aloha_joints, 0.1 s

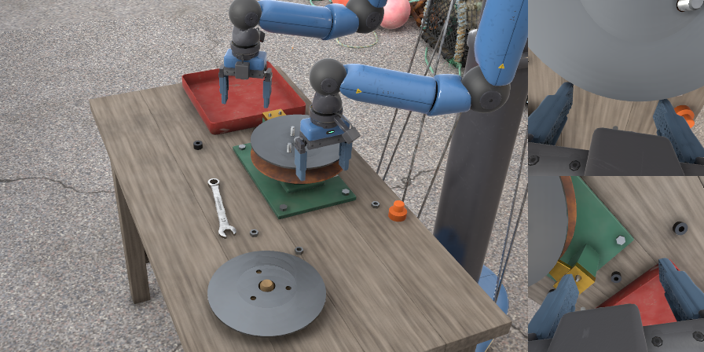R joints -2 4 102 0 -106 -56, 460 -204 159, 1 0 -100, 85 -53 1, 94. L joints -22 -3 104 0 -101 -67, 390 88 126, -1 0 -100, -100 0 1, 94. Torso joints 806. Base. Camera 971 1186 994, -30 -75 -58, -93 37 1
[-0.391, -0.055, 1.815, 0.001, -1.765, -1.178, 1.00, -0.032, 0.074, 1.775, -0.003, -1.843, -0.985, 1.00, 0.806, 0.000, 0.000, 0.000]

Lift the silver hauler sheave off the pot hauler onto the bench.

[-0.392, -0.055, 1.815, 0.001, -1.765, -1.178, 1.00, -0.113, -0.027, 1.900, -0.002, -1.871, -1.215, 1.00, 0.806, 0.000, 0.000, 0.000]
